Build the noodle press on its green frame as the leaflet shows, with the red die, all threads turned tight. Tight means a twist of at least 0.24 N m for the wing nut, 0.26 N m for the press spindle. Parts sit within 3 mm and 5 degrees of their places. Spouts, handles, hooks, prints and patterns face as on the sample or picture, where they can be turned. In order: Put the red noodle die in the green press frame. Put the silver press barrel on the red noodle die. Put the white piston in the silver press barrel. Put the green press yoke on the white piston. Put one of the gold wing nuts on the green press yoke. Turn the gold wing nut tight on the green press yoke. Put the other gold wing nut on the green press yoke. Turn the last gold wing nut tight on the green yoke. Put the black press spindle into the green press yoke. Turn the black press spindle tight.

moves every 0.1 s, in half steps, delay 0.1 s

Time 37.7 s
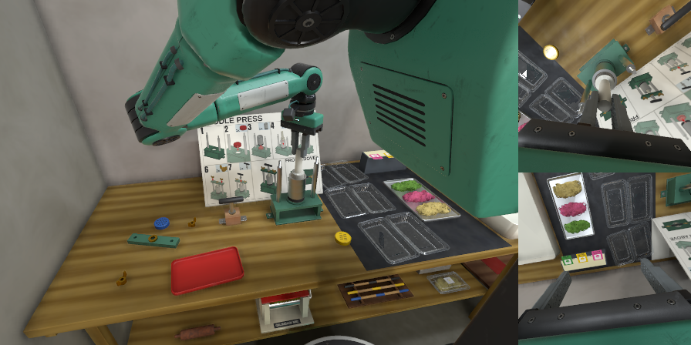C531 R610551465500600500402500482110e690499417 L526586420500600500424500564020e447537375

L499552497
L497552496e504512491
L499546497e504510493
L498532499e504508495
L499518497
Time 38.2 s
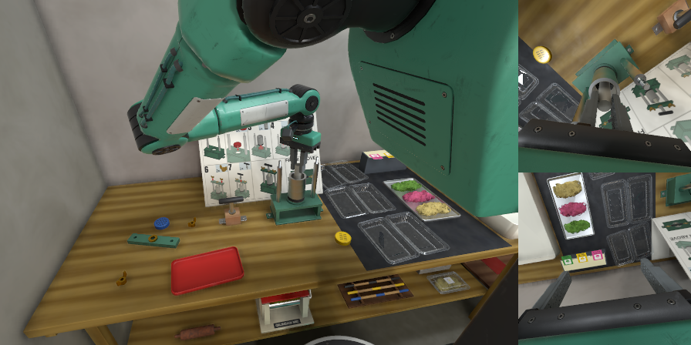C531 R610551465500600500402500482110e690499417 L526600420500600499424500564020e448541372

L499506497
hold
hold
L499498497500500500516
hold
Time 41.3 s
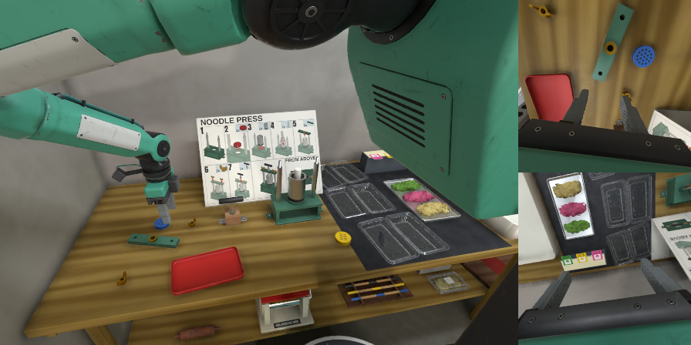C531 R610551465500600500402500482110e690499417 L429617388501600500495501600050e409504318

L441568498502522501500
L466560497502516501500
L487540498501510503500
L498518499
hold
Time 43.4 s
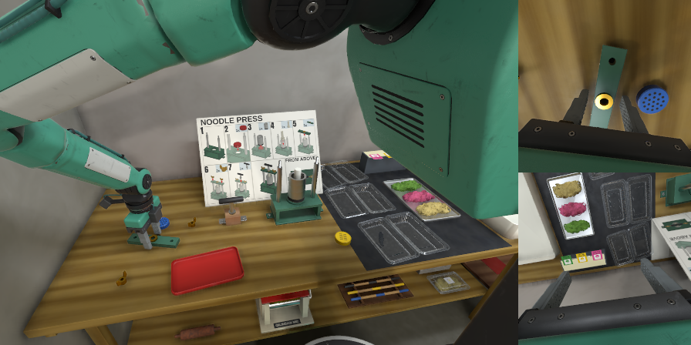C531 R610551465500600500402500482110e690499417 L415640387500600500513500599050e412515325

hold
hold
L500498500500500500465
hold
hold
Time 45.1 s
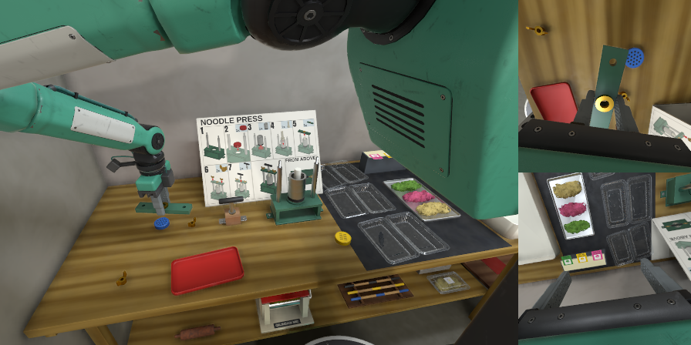C531 R610551465500600500402500482110e690499417 L431609390499600500505500600031e409502318

L611438523499492497500e505512540
L616446523500494500500e508524551
L617452524500494500500
L619456525500494500500
L619458525501494498500
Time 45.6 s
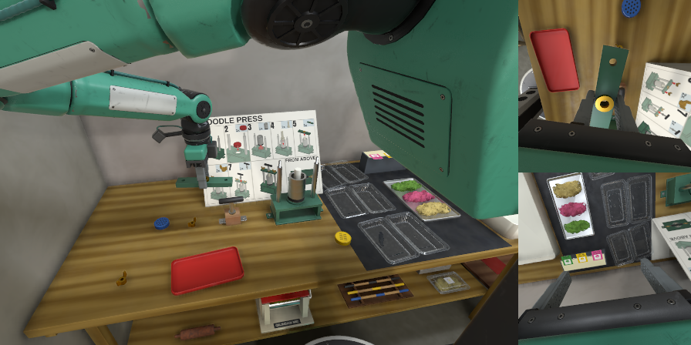C531 R610551465500600500402500482110e690499417 L458594397499600500498500600031e410506328

L619458525501492498500
L619460525498492499500
L617462524498494499500e549538600
L616464523500494500500e556536599
L614472522501494498500e564534596
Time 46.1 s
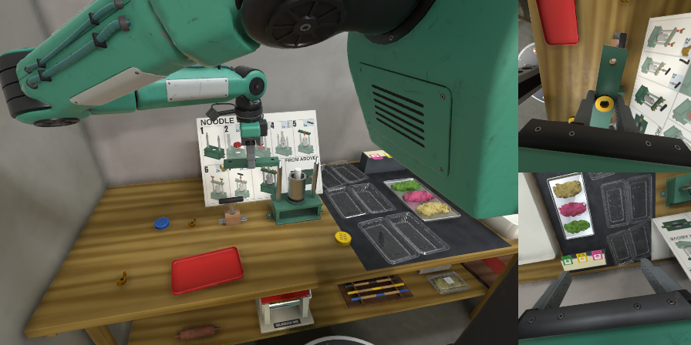C531 R610551465500600500402500482110e690499417 L491584405500600500491500600031e420517352

L609478522501494498500
L605490522500492500500
L595504520500492500500
L565520512501494498500
L531528504501496498500
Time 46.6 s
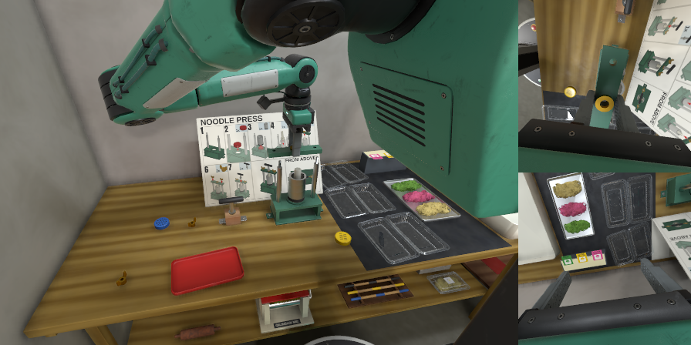C531 R610551465500600500402500482110e690499417 L524579413499600500484500599031e440527376

L507518499
L499504497
hold
hold
hold
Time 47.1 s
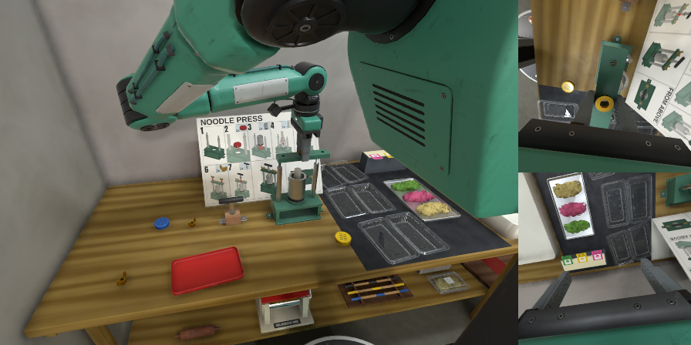C531 R610551465500600500402500482110e690499417 L528584414500600500482500598031e443530377

hold
L497498496
L495498496
hold
hold
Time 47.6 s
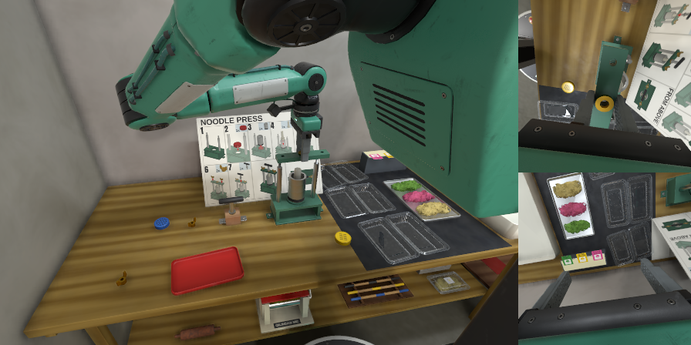C531 R610551465500600500402500482110e690499417 L527584414500600500482500598031e443530377

hold
L498500508
L496502518
L495504524
L495504524
L495506520
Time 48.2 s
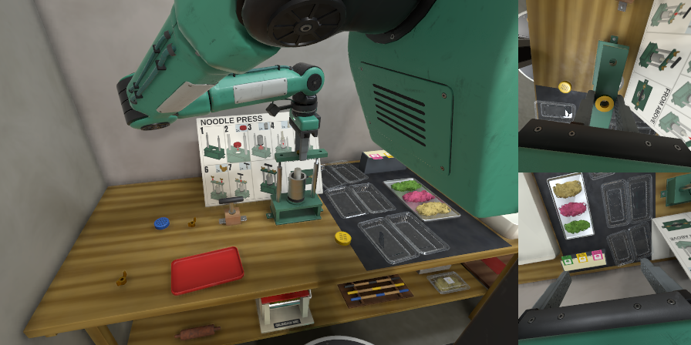C531 R610551465500600500402500482110e690499417 L527585417500600500482500598031e443530378

L497508512
L498506504
hold
hold
hold
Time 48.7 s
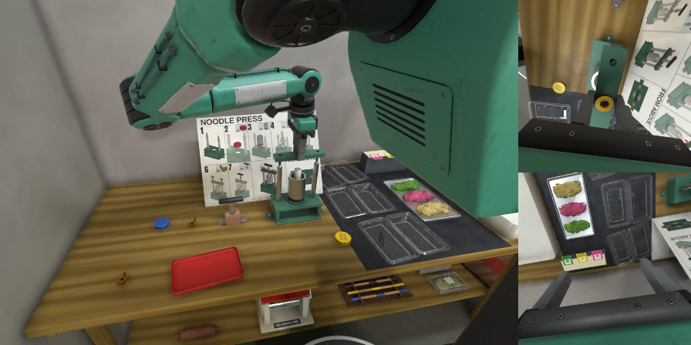C531 R610551465500600500402500482110e690499417 L526587421500600500482500598031e444530378

L499500497
L499504497500498500500
L499506497
L499508497
L499508497
L499508497
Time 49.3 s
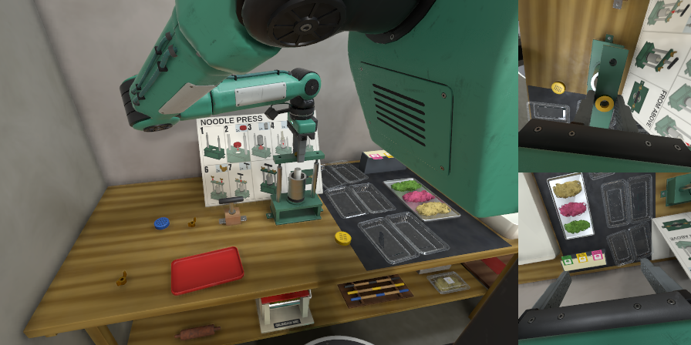C531 R610551465500600500402500482110e690499417 L526588421500600500481500598031e444531378

L501508498
L501508498
L499508497
L499508497
L499508497
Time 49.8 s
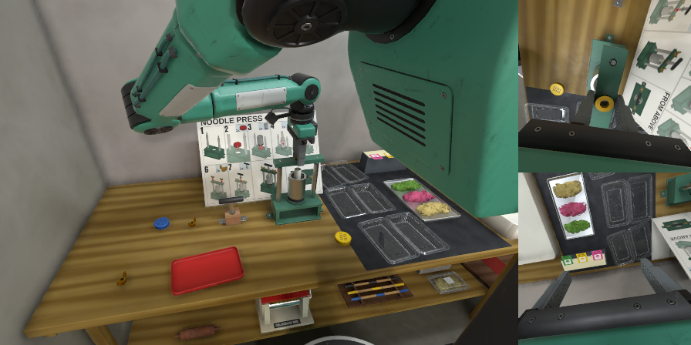C531 R610551465500600500402500482110e690499417 L526592420500600500481500598031e445532377

L499506497
L499504497
hold
hold
L499500497500500500515
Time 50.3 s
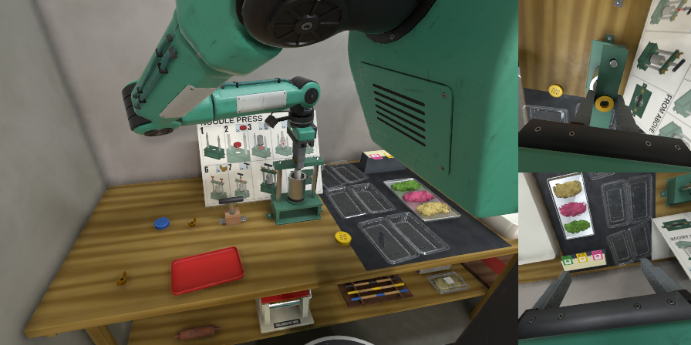C531 R610551465500600500402500482110e690499417 L526594420500600500481500598031e445533377

hold
hold
hold
L499494497
L499480497501498498500
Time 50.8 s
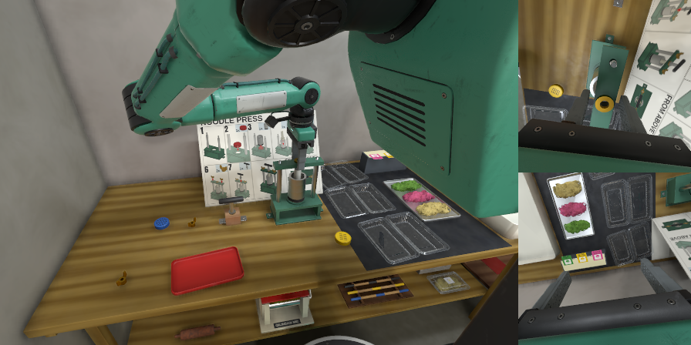C531 R610551465500600500402500482110e690499417 L526594420499600500481500598046e445533377

L491466496501494498500
L458464490500484500500
L421468484500472500500
L394488479500470500500e430470434
L384510479500470500490e429470423
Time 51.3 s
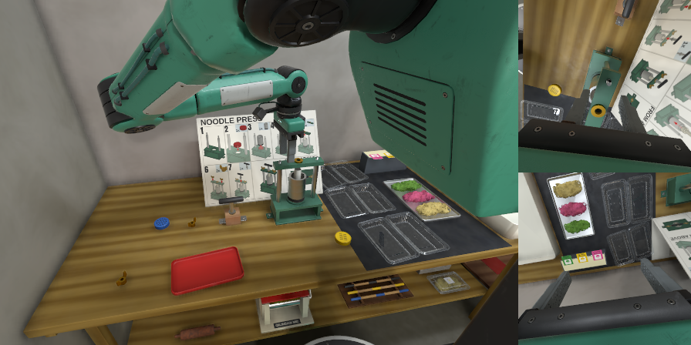C531 R610551465500600500402500482110e690499417 L514586418500600500466500594046e437529372

L382526478500472500500e438474418
L384532479500474500500e446474420
L383536480500474500500
L387538480500474500500
L390542479500476500500
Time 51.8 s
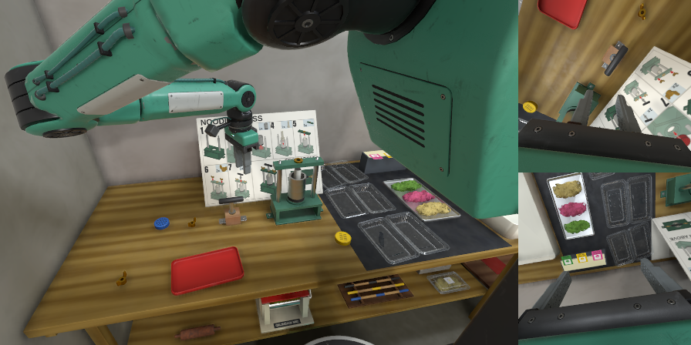C531 R610551465500600500402500482110e690499417 L481594412500600500443500582036e420521349

L394546479500476500500
L400552482500474500500
L405560485500474500500
L414568485500474500500
L425576485500474500500
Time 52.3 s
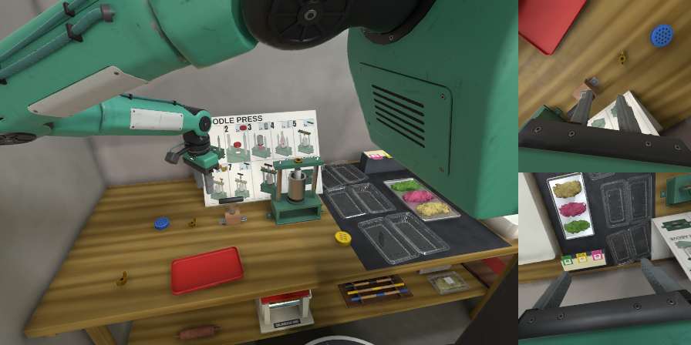C531 R610551465500600500402500482110e690499417 L453610407500600500425501566036e414516333

L444584488502474501500e510522503
L461586492502476501500
L479568497500482500500
L493544496499490502500
L501518498
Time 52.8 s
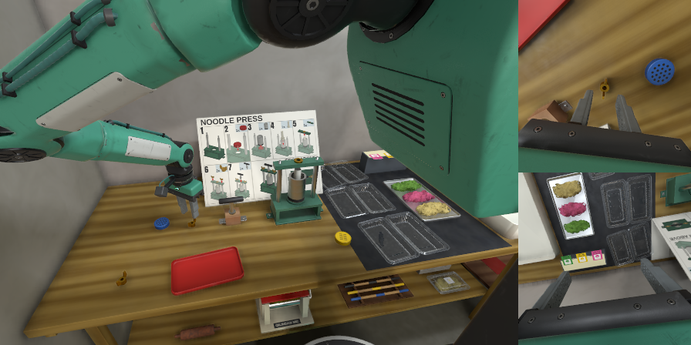C531 R610551465500600500402500482110e690499417 L440631405501600500413501549036e416522332

L501502498502498501500
hold
L503498499500500500500
L503502499
L503514499
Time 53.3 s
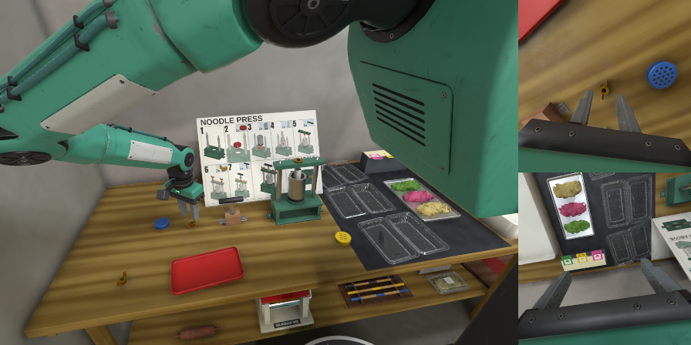C531 R610551465500600500402500482110e690499417 L440632405500600500412500547036e417524333

L504528497
L504534497
L501530498
L501520498
L501508498
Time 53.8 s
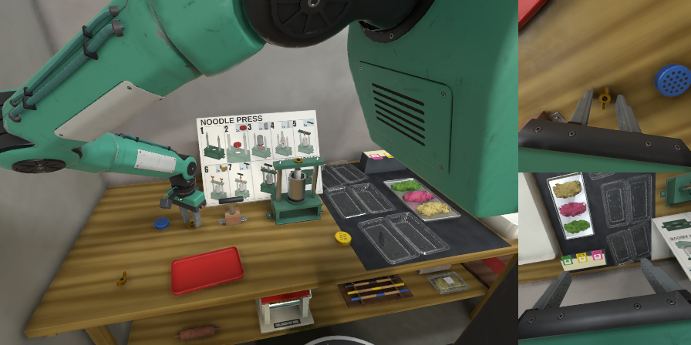C531 R610551465500600500402500482110e690499417 L441640405500600500412500547036e420528335

L501502498500498500500
L501498498
hold
L501498498500500500464
hold
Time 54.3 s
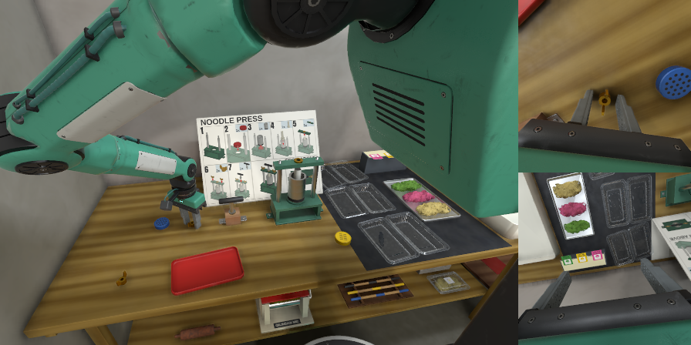C531 R610551465500600500402500482110e690499417 L441641405500600500412500547035e420529335

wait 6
L503498499
hold
hold
hold
L503480499
L505458498
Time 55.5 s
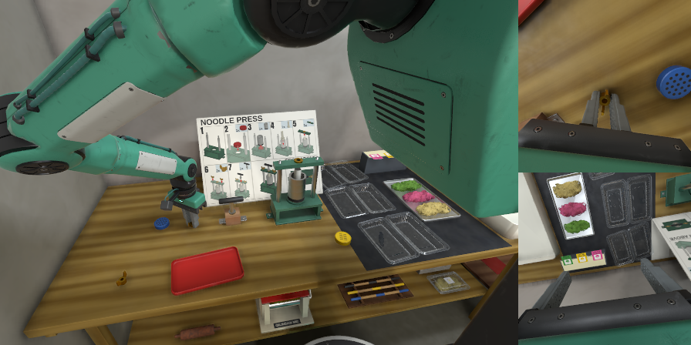C531 R610551465500600500402500482110e690499417 L441641405500600500412500547017e420529335

L513428500
L528404502
L547396505
L565402508e488470510
L581408513
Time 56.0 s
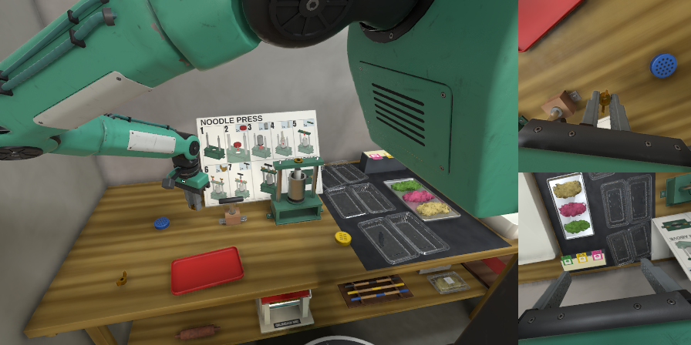C531 R610551465500600500402500482110e690499417 L445624406500600500412500547017e415520332

L591418514
L599430515
L604438515
L607444517
L607448517
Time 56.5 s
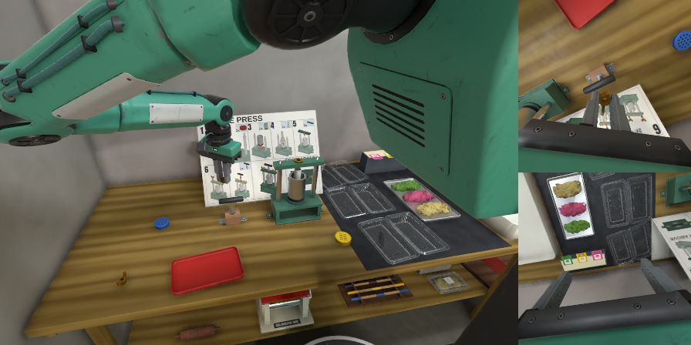C531 R610551465500600500402500482110e690499417 L473600411500600500411500547017e417520341

L606452516
L606454516e544522577
L599456515
L591460514
L567472508
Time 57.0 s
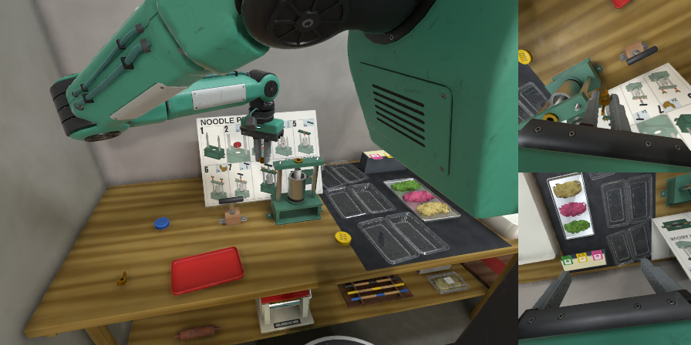C531 R610551465500600500402500482110e690499417 L502587416500600500411500547017e428527360

L542482505
L520492501
L505498498
hold
hold
